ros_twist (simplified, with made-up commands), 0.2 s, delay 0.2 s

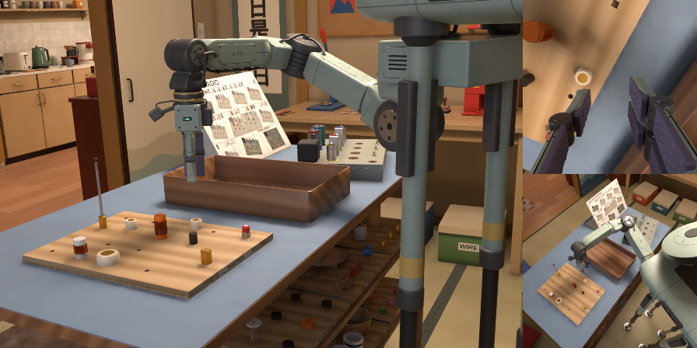R 515 360 131, 1 1 -100, 77 -63 0, 37. Base. Camera -557 1004 439, 77 -59 -25, -62 -78 -4

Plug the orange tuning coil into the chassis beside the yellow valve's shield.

twist: {linear: {x: -0.062, y: 0.203, z: -0.061}, angular: {x: 0.00, y: 0.04, z: 0.06}}
gripper: {position: 0.037}
cmd_vel: {linear: {x: 0.000, y: 0.000}, angular: {z: 0.00}}
